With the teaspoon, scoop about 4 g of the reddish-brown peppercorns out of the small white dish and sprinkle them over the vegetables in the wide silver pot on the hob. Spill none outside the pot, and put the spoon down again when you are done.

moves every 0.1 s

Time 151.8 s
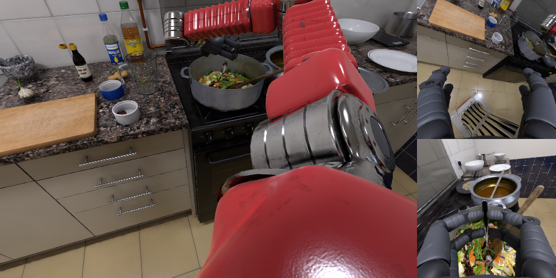C546 R521574435579540547548509413003t518489630i518508630m482509630r482490631e546530370 L409550276505567574587460530126t518574647i518426647m482426647r482574647e383563173

R484490496495500508500e494496501
R478488496492500513500e495498501
R473488497490499516500e494498501
R469491496489498517500
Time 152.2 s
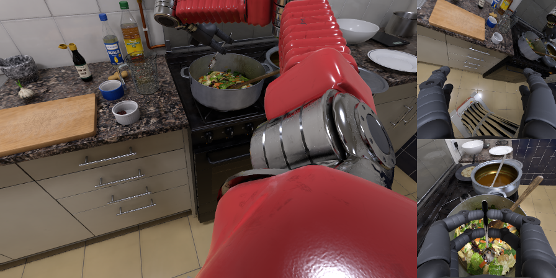C546 R513571433571556543547508412003t518489630i518508630m482509630r482490631e543529370 L409550276505567574587460530126t518574647i518426647m482426647r482574647e383563173

R464496495489496516500
R459500493489494514500
R456504492489492513500
R453506491489490512500
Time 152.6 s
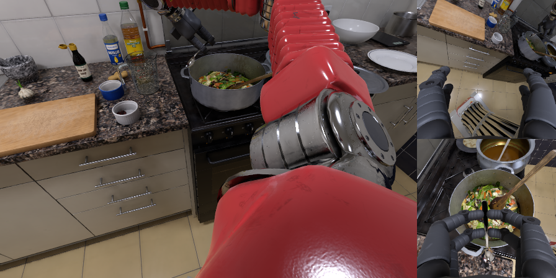C546 R496571431554575537552504415003t518489630i518508630m482509630r482490631e537525371 L409550276505567574587460530126t518574647i518426647m482426647r482574647e383563173

R452509490491488510500
R451510490494488507500
R450511490497488504500e470493500
R449512489502487500500e466493499
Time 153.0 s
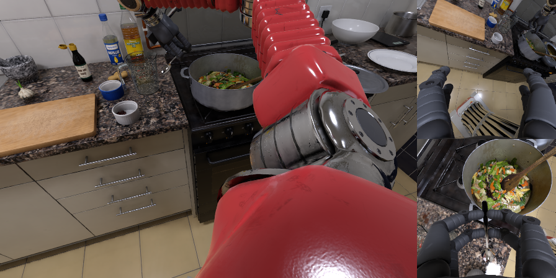C546 R472577426540584538567502426003t518489630i518508630m482509630r482490631e526523371 L409550276505567574587461530126t518574647i518426647m482426647r482574647e383564173

R450513489506486497500e466495497
R449514489508485495500
R450514489508486494500
R450514488509486494500
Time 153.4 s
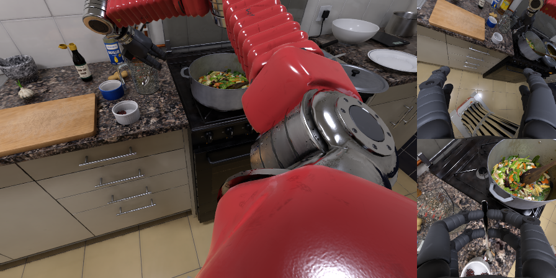C546 R454582423537577552579504439003t518489630i518508630m482509630r482490631e510522369 L409550276505567574587461530126t518574647i518426647m482426647r482574647e383563173

R451514487509486494500
R455513487508487495500
R463511489507490496500e469512492
R475507493505493497500e481513495
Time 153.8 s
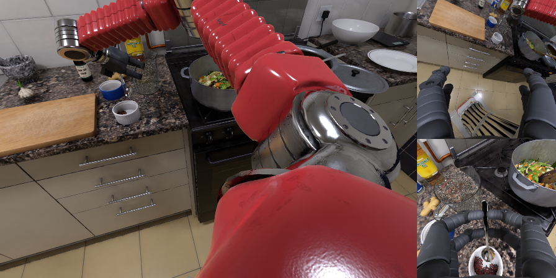C546 R434588418532566568589503455003t518489630i518508630m482509630r482490631e494525365 L409550276505567574587460530126t518574647i518426647m482426647r482574647e383563174

R486503496503495498500e488508497
R494500498
hold
hold
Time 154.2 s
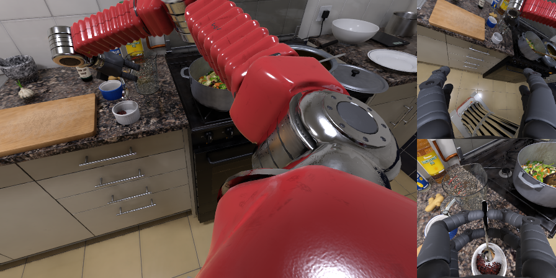C546 R431589418531565570591502458003t518489630i518508630m482509630r482490631e490527365 L409550276505567575587460530126t518574647i518426647m482426647r482574647e383563174

hold
hold
hold
R501497499
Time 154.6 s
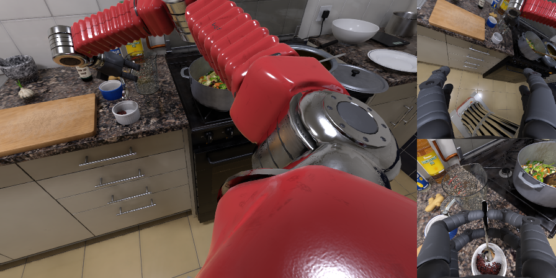C546 R431589418531565570591502458003t518489630i518508630m482509630r482490631e491527365 L409550276505567574587460530126t518574647i518426647m482426647r482574647e383563173

R502497500
hold
hold
hold
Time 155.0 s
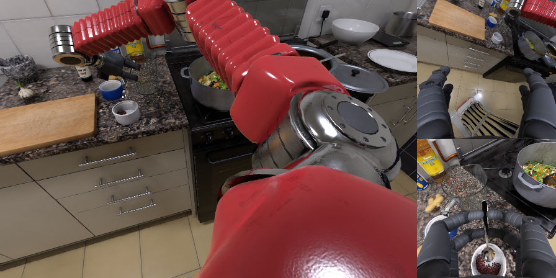C546 R431589418531565570591502458003t518489630i518508630m482509630r482490631e491527365 L409550276505567574587460530126t518574647i518426647m482426647r482574647e383563173

hold
hold
hold
hold
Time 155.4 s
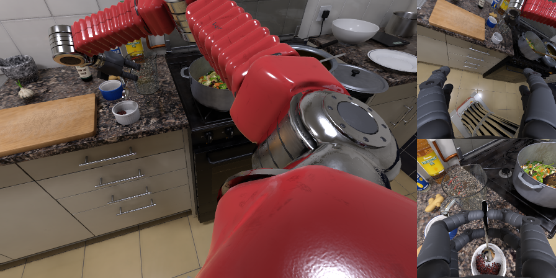C546 R431589418531565570591502458003t518489630i518508630m482509630r482490631e491527365 L409550276505567574587460530126t518574647i518426647m482426647r482574647e383563173

hold
hold
hold
hold
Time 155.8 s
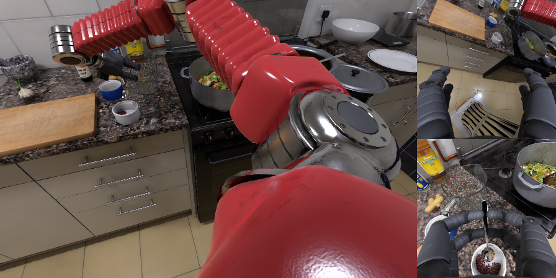C546 R431589418531565570591502458003t518489630i518508630m482509630r482490631e491527365 L409550276505567574587460530126t518574647i518426647m482426647r482574647e383563173

hold
hold
hold
hold
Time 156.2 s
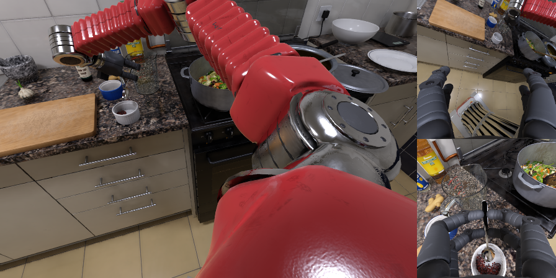C546 R431589418531565570591502458003t518489630i518508630m482509630r482490631e491527365 L409550276505567574587460530126t518574647i518426647m482426647r482574647e383563173

hold
hold
hold
hold
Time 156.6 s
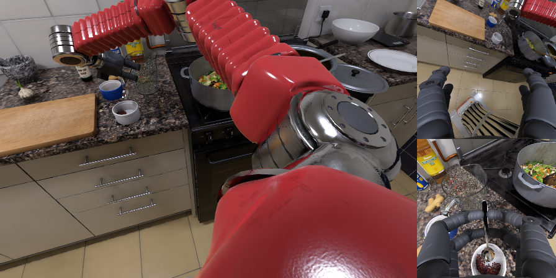C546 R431589418531565570591502458003t518489630i518508630m482509630r482490631e491527365 L409550276505567574587460530126t518574647i518426647m482426647r482574647e383563173

hold
hold
hold
hold
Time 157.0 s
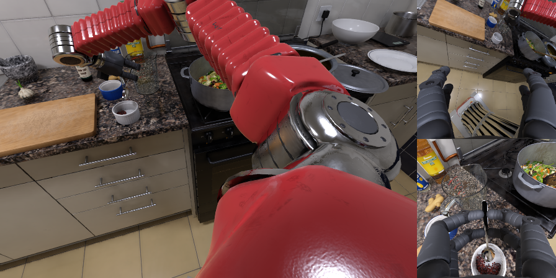C546 R431589418531565570591502458003t518489630i518508630m482509630r482490631e491527365 L409550276505567574587460530126t518574647i518426647m482426647r482574647e383563173

hold
hold
hold
hold
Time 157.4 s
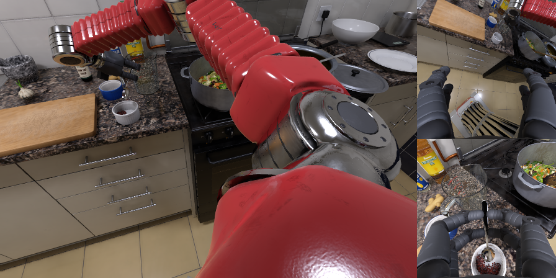C546 R431589418531565570591502458003t518489630i518508630m482509630r482490631e491527365 L409550276505567574587460530126t518574647i518426647m482426647r482574647e383563173

hold
hold
hold
hold
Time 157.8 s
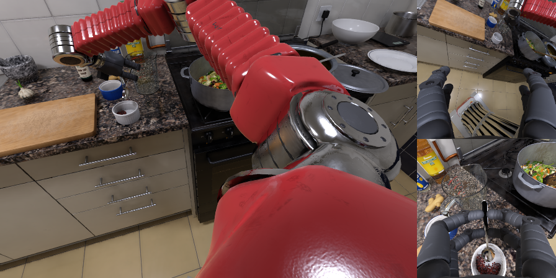C546 R431589418531565570591502458003t518489630i518508630m482509630r482490631e491527365 L409550276505567574587460530126t518574647i518426647m482426647r482574647e383563173

hold
hold
hold
hold
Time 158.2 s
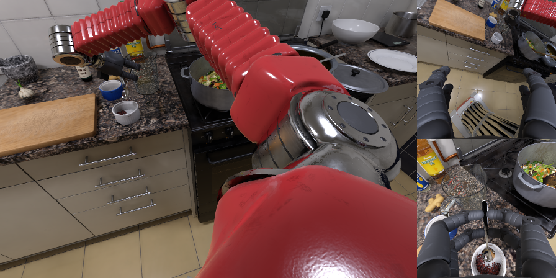C546 R431589418531565570591502458003t518489630i518508630m482509630r482490631e491527365 L409550276505567574587460530126t518574647i518426647m482426647r482574647e383563173

hold
hold
hold
hold
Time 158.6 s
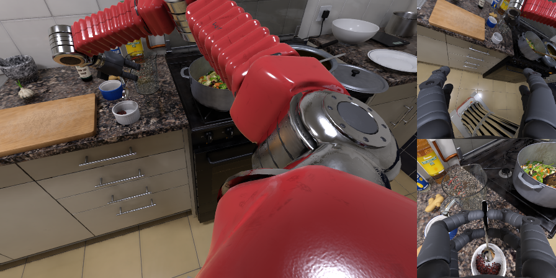C546 R431589418531565570591502458003t518489630i518508630m482509630r482490631e491527365 L409550276505567574587460530126t518574647i518426647m482426647r482574647e383563173

hold
hold
hold
hold
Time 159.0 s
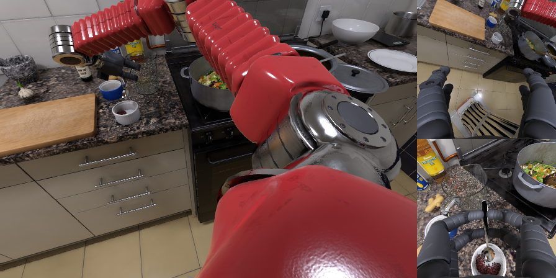C546 R431589418531565570591502458003t518489630i518508630m482509630r482490631e491527365 L409550276505567574587460530126t518574647i518426647m482426647r482574647e383563173

hold
hold
hold
hold
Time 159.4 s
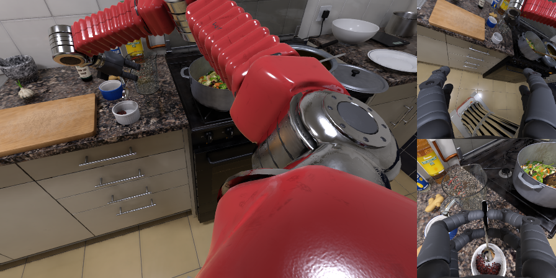C546 R431589418531565570591502458003t518489630i518508630m482509630r482490631e491527365 L409550276505567574587460530126t518574647i518426647m482426647r482574647e383563173

hold
hold
hold
hold
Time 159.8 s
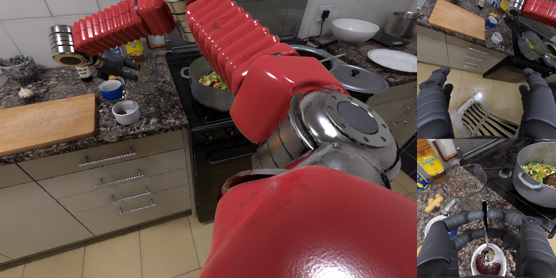C546 R431589418531565570591502458003t518489630i518508630m482509630r482490631e491527365 L409550276505567574587460530126t518574647i518426647m482426647r482574647e383563173

hold
hold
hold
hold
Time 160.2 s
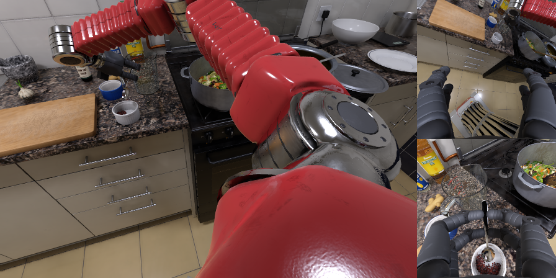C546 R431589418531565570591502458003t518489630i518508630m482509630r482490631e491527365 L409550276505567574587460530126t518574647i518426647m482426647r482574647e383563173

hold
hold
hold
hold
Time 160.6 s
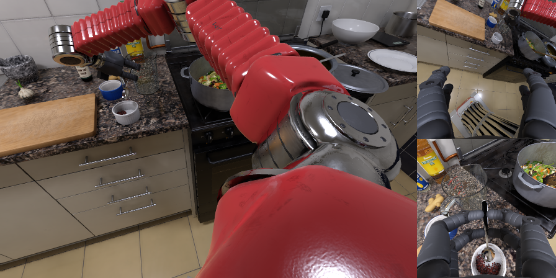C546 R431589418531565570591502458003t518489630i518508630m482509630r482490631e491527365 L409550276505567574587460530126t518574647i518426647m482426647r482574647e383563173

hold
R500500499
R499505499501496500500
R497513499502492500500
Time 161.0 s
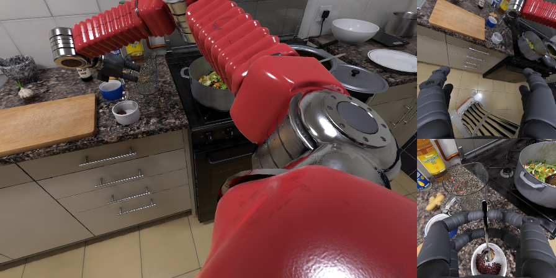C546 R431590418529564571591503460003t518489630i518508630m482509630r482490631e491527365 L409550276505567574587460530126t518574647i518426647m482426647r482574647e383563173

R496521499502488499500
R495526498503486499500e509517506
R495527497501488500500e509519506
R497523498499493501500e506514504
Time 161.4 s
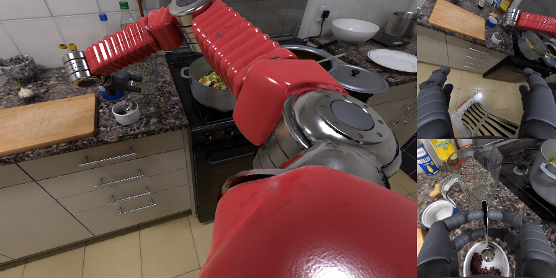C546 R428601417516562576597503477003t518489630i518508630m482509630r482490631e494533367 L409550276505567574587460530126t518574647i518426647m482426647r482574647e383564173

R498516497496496501500e502506502
R500512495493499501500
R500507494491500502500
R500505493490500503500
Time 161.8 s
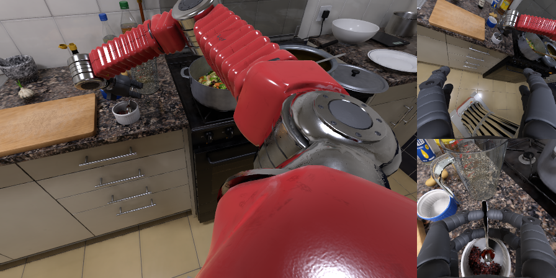C546 R427607415514570570598502479003t518489630i518508630m482509630r482490631e495535367 L409550276505567574587460530126t518574647i518426647m482426647r482574647e383563173

R500504492490500502500
R499504492490500502500
R499503495491500502500
R501502498491500502500
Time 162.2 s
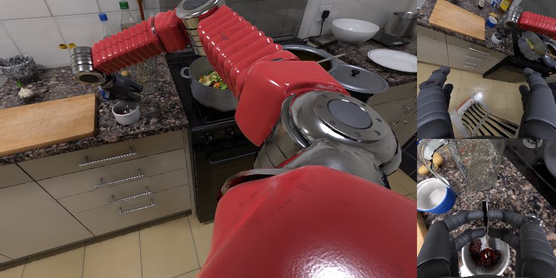C546 R426609412512579560598502478003t518489630i518508630m482509630r482490631e497535368 L409550276505567574587460530126t518574647i518426647m482426647r482574647e383563173

R502501502487500502500
R502501506483500503500
R502501508482500504500
R502501507482500504500
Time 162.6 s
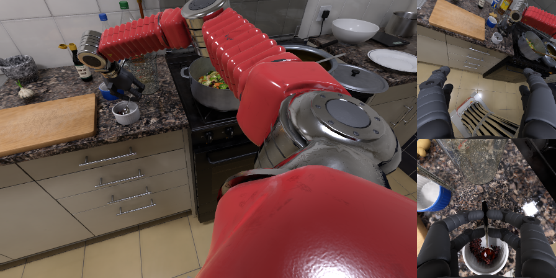C546 R427611414508591540598501478003t518489630i518508630m482509630r482490631e499536369 L409550276505567574587460530126t518574647i518426647m482426647r482574647e383563173

R502499505482500504500
R502496504483500504500
R504493503485502504500
R506492502487505504500
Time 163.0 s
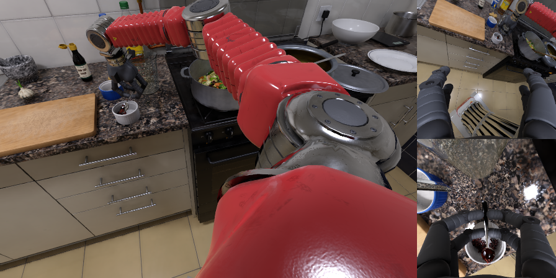C546 R427610415504598520597501477003t518489630i518508630m482509630r482490631e499538369 L409550276505567574587460530126t518574647i518426647m482426647r482574647e383563173

R509490501488509504500
R512488499488512504500
R513487498488514504500
R512488497488514504500
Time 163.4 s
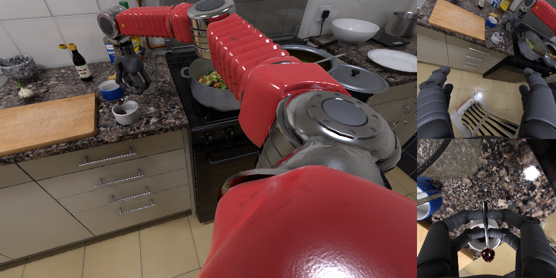C546 R432606414499600501591501460003t518489630i518508630m482509630r482490631e501538369 L409550276505567574587460530126t518574647i518426647m482426647r482574647e383563173

R511490497490512504500
R509492497492509503500
R505495497495505501500
R502497499
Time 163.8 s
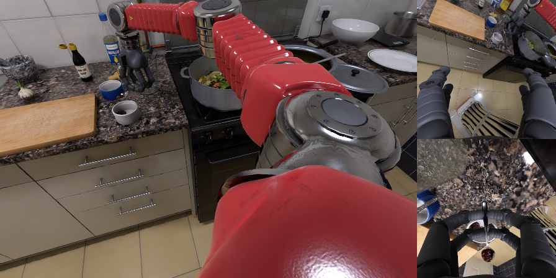C546 R434603413496600491586500450003t518489630i518508630m482509630r482490631e503538370 L409550276505567574587460530126t518574647i518426647m482426647r482574647e383563173

hold
hold
hold
hold
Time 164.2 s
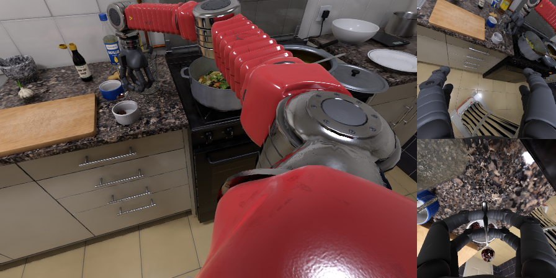C546 R434603413496600491586499450003t518489630i518508630m482509630r482490631e503538370 L409550276505567574587460530126t518574647i518426647m482426647r482574647e383563173

hold
hold
hold
hold
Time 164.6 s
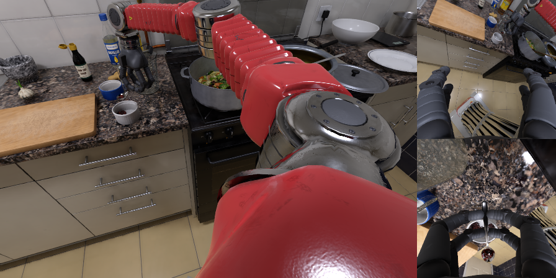C546 R434603413496600491586499450003t518489630i518508630m482509630r482490631e503538370 L409550276505567574587460530126t518574647i518426647m482426647r482574647e383563173

R505496499500502501500
R510493499499503501500
R520488499498506502500
R527484498497508502500
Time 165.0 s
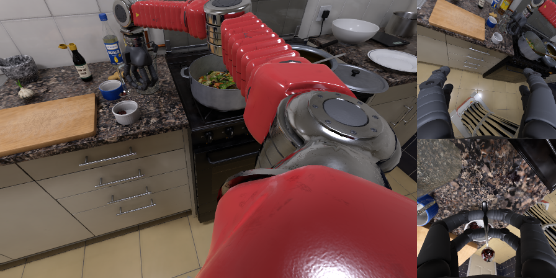C546 R438601413494599490584500446003t518489630i518508630m482509630r482490631e509538371 L409550276505567574587460530126t518574647i518426647m482426647r482574647e383563173

R535481499497510502500
R540480501497511502500
R544480507498512502500
R545482513498512501500
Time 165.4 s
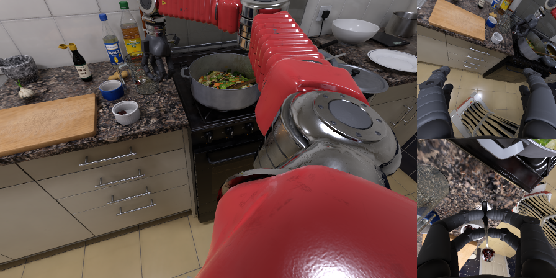C546 R453594414489599489575500434003t518489630i518508630m482509630r482490631e527536373 L409550276505567574587460530126t518574647i518426647m482426647r482574647e383563173

R546484518499511500500
R547485523500511499500
R548487526502510498500
R545490527502509497500
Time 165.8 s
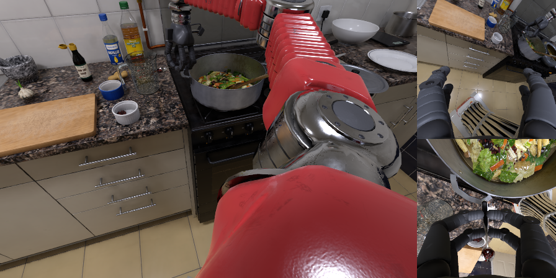C546 R474588424489599491562500422003t518489630i518508630m482509630r482490631e538536372 L409550276505567574587460530126t518574647i518426647m482426647r482574647e383563173

R545492530503508496500e509495498
R543494531503507496500
R542495533503506496500
R542497533503506495500
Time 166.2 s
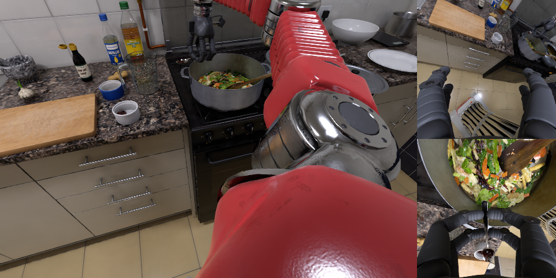C546 R492586438493600495554500416003t518489630i518508630m482509630r482490631e540535371 L409550276505567575587460530126t518574647i518426647m482426647r482574647e383563173

R540497531505505493500
R539496529507504492500
R537493526509503490500
R537492524511503487500
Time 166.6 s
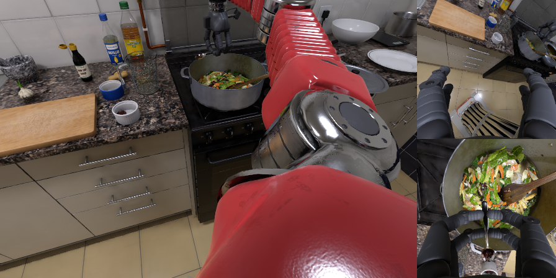C546 R508585450505600505549502413003t518489630i518508630m482509630r482490631e538534372 L409550276505567574587460530126t518574647i518426647m482426647r482574647e383563173

R534492521512503486500
R532492519513502485500
R525492515513501484500
R520491511513500484500
